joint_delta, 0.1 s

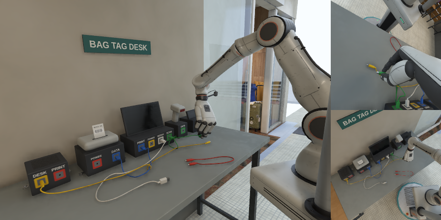R joints -20 25 98 -145 -84 30, 551 205 916, 36 18 -91, -92 -8 -38, 0, tips 22 54 176, 25 78 178, 9 65 89, -14 61 79, -32 59 72. Torso joints 499. Base. Camera -337 626 1268, 95 -23 -20, -25 -97 -5

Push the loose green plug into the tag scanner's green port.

R537467550512580284500t503526490i503474489m500500500r499500500l501500500 B500500500
